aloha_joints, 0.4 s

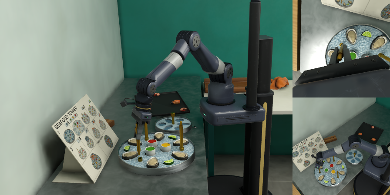R joints -41 58 53 -7 54 28, 563 415 151, 25 9 -96, 30 -95 -1, 15. Torso joints 543. Base. Camera 588 1719 761, -6 -95 -32, -99 8 -7
[-0.723, 1.010, 0.932, -0.123, 0.949, 0.480, 0.14, 0.543, 0.000, 0.000, 0.000]

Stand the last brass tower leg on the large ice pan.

[-0.739, 1.037, 0.923, -0.131, 0.934, 0.500, 0.08, 0.543, 0.000, 0.000, 0.000]
